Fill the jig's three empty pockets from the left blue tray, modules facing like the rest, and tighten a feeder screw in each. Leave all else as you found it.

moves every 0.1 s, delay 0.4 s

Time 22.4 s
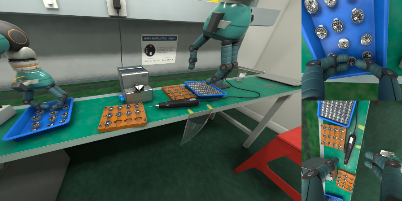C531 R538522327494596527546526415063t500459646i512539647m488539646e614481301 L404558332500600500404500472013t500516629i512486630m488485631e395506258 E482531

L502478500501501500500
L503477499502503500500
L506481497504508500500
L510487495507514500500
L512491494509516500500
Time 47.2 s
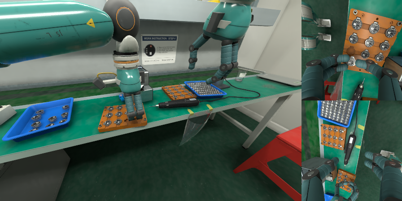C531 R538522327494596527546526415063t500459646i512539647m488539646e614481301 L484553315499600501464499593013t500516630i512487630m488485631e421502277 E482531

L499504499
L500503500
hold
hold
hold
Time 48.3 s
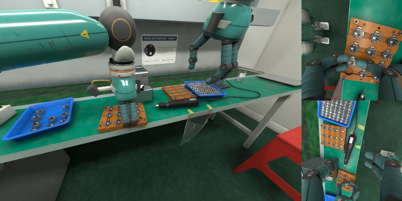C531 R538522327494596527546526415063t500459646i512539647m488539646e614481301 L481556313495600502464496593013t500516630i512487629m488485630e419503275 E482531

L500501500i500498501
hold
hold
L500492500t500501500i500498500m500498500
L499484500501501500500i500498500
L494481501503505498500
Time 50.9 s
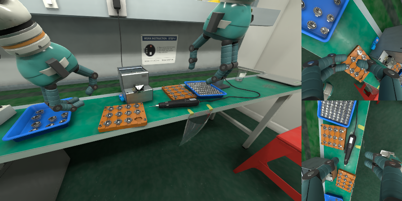C531 R538522327494596527546526415063t500459646i512539647m488539646e614481301 L450537315507591541559463572020t500519630i512482631m488482631e380484254 E482531

L481503502496517508500
L482504502495517507500e497487499
L483505502494516507500
L483505502494516506500
L483506501493517506500
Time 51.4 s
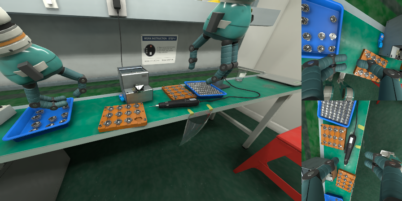C531 R538522327494596527546526415063t500459646i512539647m488539646e614481301 L440538316507593536583475549020t500519630i512482631m488482631e376478250 E482531

L483505502492516505500
L483506502491516505500
L484506502491516504500
L485506502491516503500
L484507502490516503500
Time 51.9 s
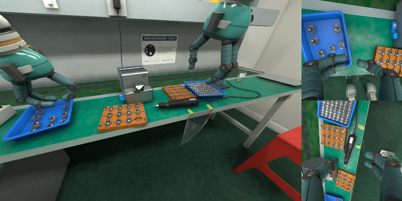C531 R538522327494596527546526415063t500459646i512539647m488539646e614481301 L430541316504597522597491523020t500519630i512482631m488482631e376474251 E482531

L485509502491515503500
L488513501495509502500
L489517500498503501500
L492516500
L495512501
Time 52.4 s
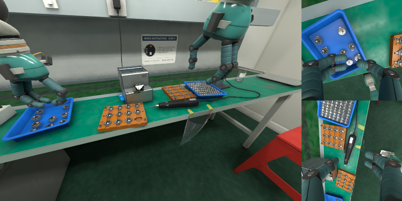C531 R538522327494596527546526415063t500459646i512539647m488539646e614481301 L421545317501600503600499494020t500519630i512482631m488482631e379474255 E482531

L498507500
hold
hold
hold
hold
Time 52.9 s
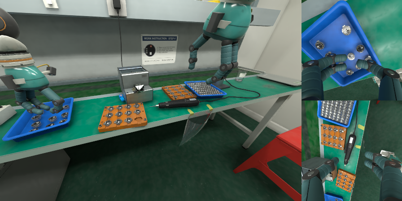C531 R538522327494596527546526415063t500459646i512539647m488539646e614481301 L416552317500600500599500488020t500519630i512482631m488482631e379477255 E482531

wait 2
L500502500
L500506500500499500500
L500509500
L500509500500499500500
L500508500
L500507500
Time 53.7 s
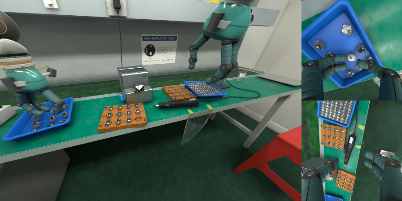C531 R538522327494596527546526415063t500459646i512539647m488539646e614481301 L416554317500600500599500489020t500519630i512482631m488482631e379477255 E482531

L500506500
L500504500
hold
hold
hold
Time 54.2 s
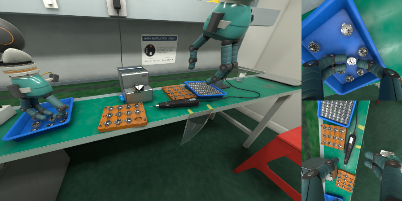C531 R538522327494596527546526415063t500459646i512539647m488539646e614481301 L416558317500600500599500490020t500519630i512482631m488482631e380480255 E482531

Lt500494500i500505500m500505500
hold
Li500505500m500505500
Lt500501499i500500499m500501499
Lt500499498i500502498m500502498
Lt500497497m500503498
Lt500497498
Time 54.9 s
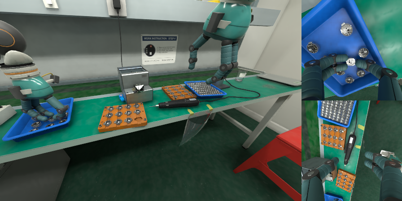C531 R538522327494596527546526415063t500459646i512539647m488539646e614481301 L416558317500600500599500490014t500515630i512485631m488484631e380480255 E482531

Li500502499
hold
hold
L500493500
L500484500
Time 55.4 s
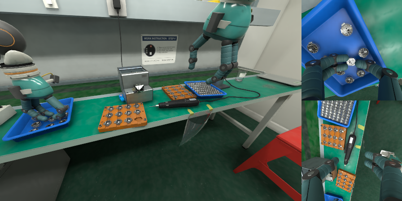C531 R538522327494596527546526415063t500459646i512539647m488539646e614481301 L416558317500600500599500490014t500515629i512486630m488484631e380480255 E482531

L501477500501501500500
L504475500502503500500
L509479500505507499500
L514485499509512499500
L516489498511515499500
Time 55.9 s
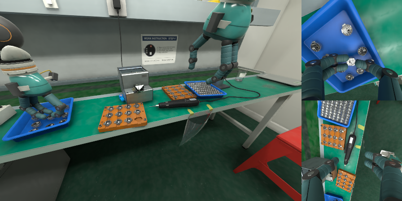C531 R538522327494596527546526415063t500459646i512539647m488539646e614481301 L416554317500600500599500490014t500515629i512486630m488484631e379477255 E482531

L517490498511516500500
L517491499511515501500e496494494
L518492499511515501500e497494496
L519493499510516501500
L519494498509516502500
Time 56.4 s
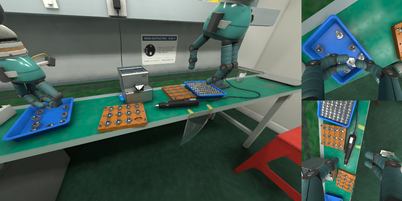C531 R538522327494596527546526415063t500459646i512539647m488539646e614481301 L423544317502599514595502470013t500515629i512486630m488484631e376473251 E482531

L518493499509515503500
L519494499509516504500
L521495499508516505500
L521496499507516505500
L520497500505517506500
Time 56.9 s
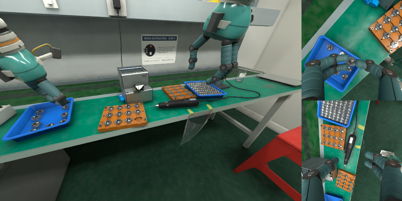C531 R538522327494596527546526415063t500459646i512539647m488539646e614481301 L433540317505595532582514445013t500515629i512486630m488484631e375472250 E482531

L521498500504517507500
L522499500503517507500
L521500499502517507500
L521500500500517508500
L521502500498516508500
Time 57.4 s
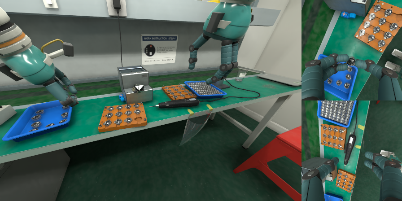C531 R538522327494596527546526415063t500459646i512539647m488539646e614481301 L444537317507590542559530425013t500515629i512486630m488484631e378472255 E482531

L521502500497516508500
L520503500496516508500
L521504500495517507500
L520504500494516506500
L519504500493516506500t500498500m500504498
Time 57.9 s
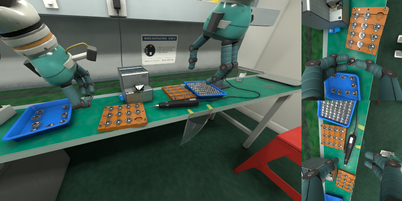C531 R538522327494596527546526415063t500459646i512539647m488539646e614481301 L456538317507591540527537411013t500515629i512486630m488484631e386472265 E482531

L519504501492516506500e524492519
L519505501491515505500e525494518
L519505501490515505500e524499516
L518505500490516504500
L518505501490516504500
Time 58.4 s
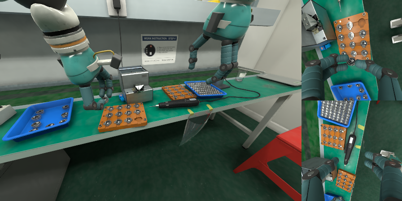C531 R538522327494596527546526415063t500459646i512539647m488539646e614481301 L467540316505596527494527404013t500516629i512486630m488485631e398470275 E482531

L517506501490515503500t500497498i500501500
L517509500490514502500
L514513500494509501500
L511517500
L508515500
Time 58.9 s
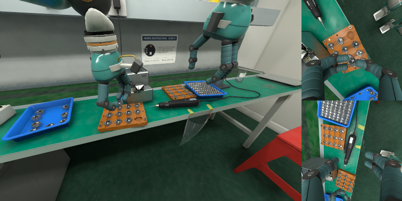C531 R538521327494596527546526415063t500459646i512539647m488539646e614481301 L477543316501600507464507407013t500516630i512486630m488485630e411470283 E482531

L505511500
L502506500
hold
hold
L500500500
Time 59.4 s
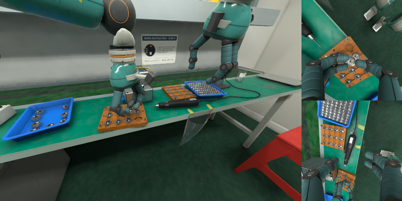C531 R538521327494596527546526415063t500459646i512539647m488539646e614481301 L484550316500600500454500411013t500516630i512486630m488485630e419475285 E482531

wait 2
L503501499499499500500
L506503498498498500500
L509505498497496500500
L511505498497496500500
L509505498498497500500
L506505498499497500500
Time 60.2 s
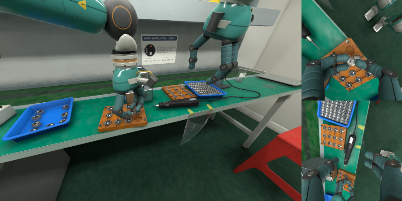C531 R538521327494596527546526415063t500459646i512539647m488539646e614481301 L485552316500600499455499411013t500516630i512486630m488485630e420476285 E482531

L503505499
L501504500
L500503500
L500502500
hold
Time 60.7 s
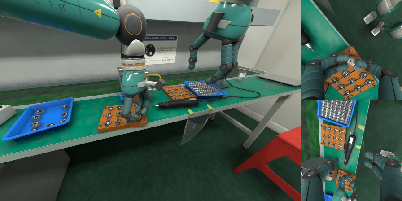C531 R538521327494596527546526415063t500459646i512539647m488539646e614481301 L489554315501600495461496408013t500516630i512486630m488485630e424479286 E482531

hold
Li500501500m500502499
Lt500499500m500501500
Lt500501500i500499500m500499500
Lt500502500i500498500m500498500
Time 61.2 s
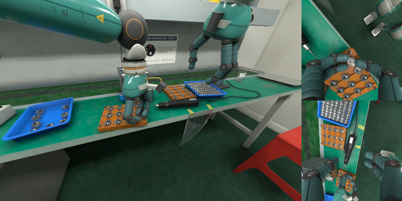C531 R538521327494596527546526415063t500459646i512539647m488539646e614481301 L489556315501600495461496408013t500516630i512486630m488485630e424479286 E482531

hold
Li500498500m500499500
hold
hold
hold
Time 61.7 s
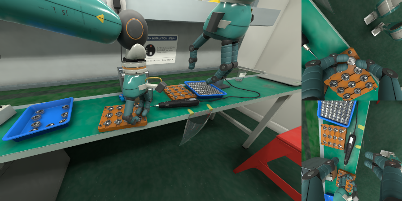C531 R538521327494596527546526415063t500459646i512539647m488539646e614481301 L489556315501600495461496408017t500518630i512484630m488483631e424479286 E482531

hold
R497506501501504501500t500505500i500495500m500495500 L500494500t500508500i500492500m500492500
R495512501501508503500 L499488500499500499500t500516501i500483502m500484502
R492517502502511504500t500505500i500495500m500495500 L494486500499498496500t500518507i500477513m500477513
R490521503503514505500t500505500i500495500m500495500 L488486500500496492500t500523515i500475515m500475515
R489524504503514505500t500505500i500495500m500495500 L484488500500493488500t500519513i500482511
R490524506502512504500i500497500m500497500 L482490499499492486500m500491504
R492521508501507502500t500512497i500491498m500491498 L481491499499491485500i500497501
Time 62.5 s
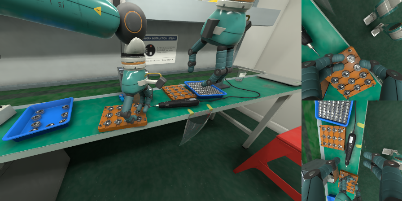C531 R536526328494595529536530411054t500464646i512535647m488535647e612486301 L489551315503600495462496408046t500531632i512469636m488468636e421477286 E482531

R494518509t500504499i500497499m500497499 L481492500499491485500
R495514508t500498500i500500501m500501500 L480492499499491485500t500501499
R497509506i500503501m500503501 L480492499500492485500t500501500
R499505503 L480492500500492485500
L480493499499491485500
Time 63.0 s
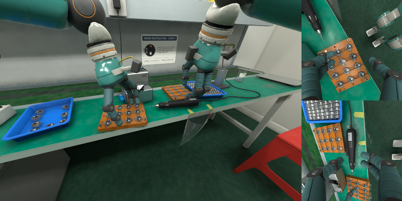C531 R531538331494594533518534408035t500474644i512527646m488527645e608496301 L479546315530595497476504403083t500550645i512451646m488450646e401479275 E482531

R500500500 L480493499499491485500
L480492499499491484500
L481492499499491485500
L481493499500491485500
L481493500500492485500e485507471
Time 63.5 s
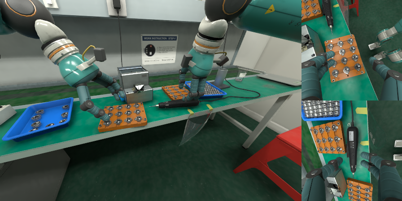C531 R531541333494594533519534408043t500469645i512530647m488530646e607498301 L469541314556583503494508400084t500551645i512451646m488450646e384483260 E482531

L480493500500492485500e487507472
L480493499499491484500e489510472
L481494498499491485500
L483493499500492487500
L486494500500494488500
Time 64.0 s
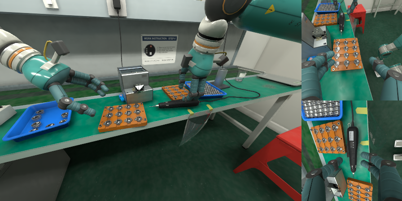C531 R531541333494594533519534408043t500469645i512530647m488530646e607497301 L458536314576564513512506401084t500551645i512451646m488450646e375488243 E482531

L489496500500495491500e500515483
L492498500500496494500e502514487
L496499499
L499500500500500499500
hold
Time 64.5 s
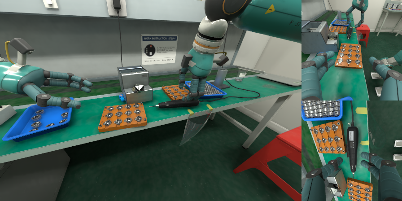C531 R531541333494594533519534408043t500469645i512530647m488530646e607497301 L450533314586545524526501404084t500551645i512451646m488450646e372494231 E482531

hold
hold
hold
hold
R501504501500501500500
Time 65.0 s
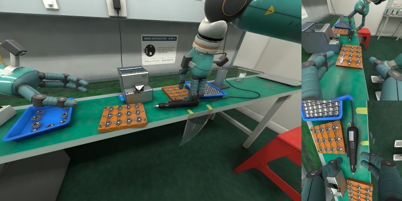C531 R531541333494594533519534408043t500469645i512530647m488530646e607498300 L449533314587542525528500404084t500551645i512451646m488450646e372497229 E482531

R502510502
R503515502500501500500
R503517502500502500500
R503517503
R501515504
R500512504
R500510503
R500507502
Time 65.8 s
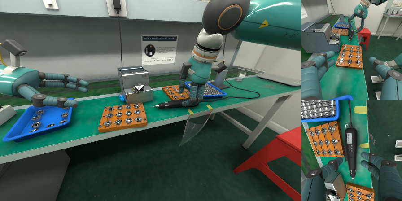C531 R532548334495594533516534407043t500469645i512530647m488530646e608501298 L449533314587542525528500404084t500551645i512451646m488450646e373497229 E482531

R499505502
hold
hold
hold
Rt500507500i500492500m500492500
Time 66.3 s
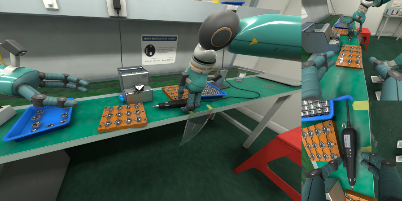C531 R532554336495594533516534407043t500469645i512530647m488530646e607503297 L449533314587542525528500404084t500551645i512451646m488450646e373497229 E482531

Rt500511500i500488500m500488500
Rt500511500i500488500m500488500
Rt500500501i500499500m500499500
Rt500502499i500499499m500500499
Rt500508497i500495498m500497498
Rt500511496i500492497m500493498
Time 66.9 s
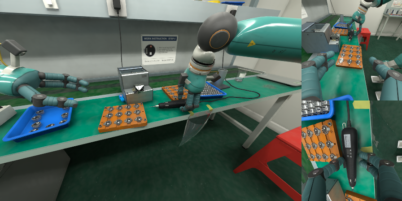C531 R532554336495594533516534407028t500476645i512522647m488521647e607503297 L449533314587542525528500404084t500551645i512451646m488450646e373497229 E482531

Rm500494498
R501500499t500512496i500490497m500492498
R501498498
R501498496i500490497
R501498493t500511497
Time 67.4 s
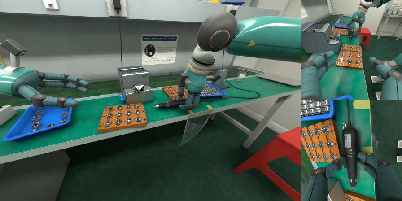C531 R532554336495594533516534407024t500479645i512521646m488519646e607503297 L449533314587542525528500404084t500551645i512451646m488450646e373497229 E482531

R501500491t500505499i500494499m500496499
R501502493t500502500i500497500m500499500
R501503496
Rt500504499i500499500
hold
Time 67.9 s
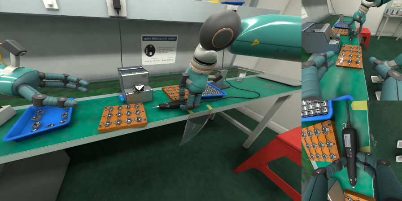C531 R532553334495594534516534407019t500481645i512518646m488516645e608503296 L449533314587542525528500404084t500551645i512451646m488450646e373497229 E482531

hold
R500500500500500500500
hold
Rt500506498i500498499m500499500
Rm500498500
R500500500
Rt500505499
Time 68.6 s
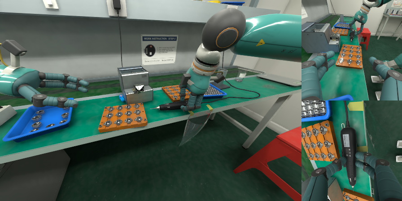C531 R532553333494594534516535408020t500479645i512517646m488516645e608503296 L449533314587542525528500404084t500551645i512451646m488450646e373497229 E482531

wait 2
R500502500498500500500t500503499
R500503500496500500500t500501500i500499500m500499500
R500503501495500499500t500499500i500501500m500501500
R500503502495500499500t500497500i500502500m500503500
R500503503491500498500t500496500i500504500m500504500
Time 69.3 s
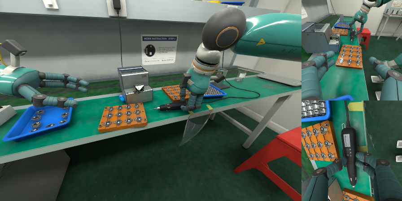C531 R532553333494594533516534407020t500480645i512518646m488516646e608502296 L449533314587542525528500404084t500551645i512451646m488450646e373497229 E482531

R500502504488500497500t500495500i500505500m500506500
R500501505487500497500t500488500i500512500m500513500
R500500504488500498500t500487500i500511500m500512500
R499499503493500499500t500490500
Rt500498500
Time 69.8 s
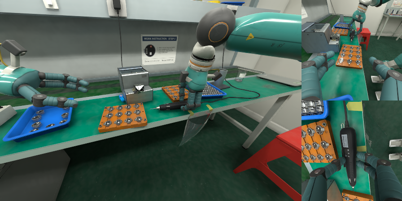C531 R532554333497598520517520404029t500475645i512521646m488520646e605502300 L449533314587542525528500404084t500551645i512451646m488450646e372497229 E482531

R500500500t500502500
hold
Rt500502500
R500501500
R500505500500498500500
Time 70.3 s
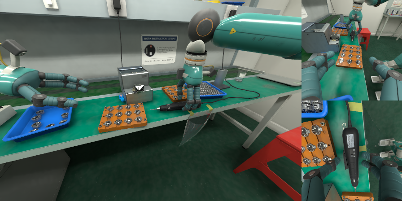C531 R532554334499600509517509402051t500464645i512532646m488532646e602502302 L449533314587542525528500404084t500551645i512451646m488450646e373497229 E482531

R501508500500497500500
R501506500
hold
hold
hold
R500501500t500509500i500491500m500492500
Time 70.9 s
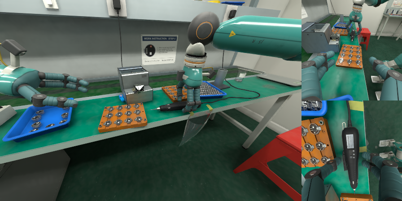C531 R532556334499600509520509402049t500466645i512532646m488532646e602502301 L449533314587542525528500404084t500551645i512451646m488450646e372497229 E482531

Rt500512500i500488500m500489500
R500501500t500512500i500489500m500489500
Rt500501499i500497500m500497500
Rt500505498i500497499
Rt500511496i500493497m500496498
Rt500516496i500491497m500493498
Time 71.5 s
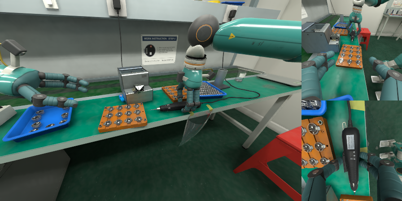C531 R532556334499600509520509402035t500472646i512525647m488524646e602502301 L449533314587542525528500404084t500551645i512451646m488450646e373497229 E482531

Rt500515496m500493498
Rt500515496i500489497m500491498
hold
hold
hold
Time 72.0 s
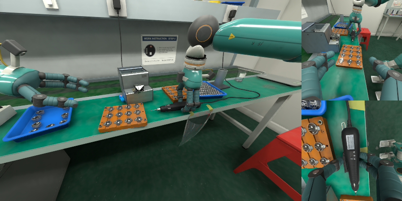C531 R532556334499600509520509402034t500473645i512525646m488524646e602502301 L449533314587542525528500404084t500551645i512451646m488450646e373497229 E482531

Rt500517495i500488497m500490497
Ri500487497
Rm500489497
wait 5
Rt500519493i500485495m500487496
Rt500520493
hold
hold
hold
hold
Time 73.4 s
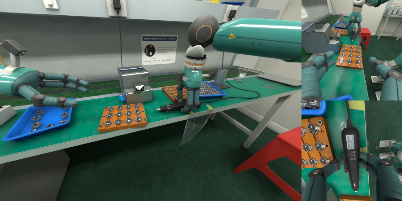C531 R532556334499600509520509402033t500474645i512524646m488523646e602502301 L449533314587542525528500404084t500551645i512451646m488450646e373497229 E482531

hold
Rt500510497i500492498m500493498
Rt500500501i500499500m500499500
Rt500499500i500501500m500501500
Rt500498500i500503500m500503500
Rt500499499
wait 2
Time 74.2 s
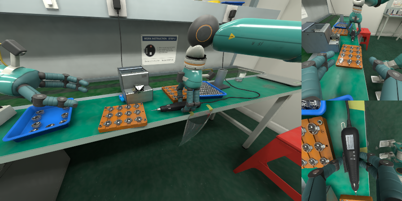C531 R532556334499600509520509402036t500471646i512525646m488524646e602502301 L449533314587542525528500404084t500551645i512451646m488450646e373497229 E482531

hold
R498500500
R496500499
R495500499
R494500499
R495500499
hold
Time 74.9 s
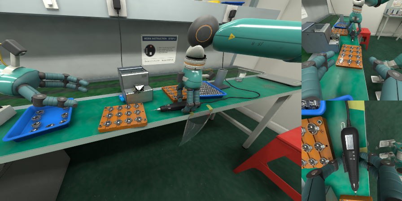C531 R532556334499600509520509402040t500470645i512527646m488527646e602503302 L449533314587542525528500404084t500551645i512451646m488450646e373497229 E482531

hold
hold
Rt500508500i500492500m500493500
Rt500511500i500489500m500490500
Rt500501500i500500499m500501500
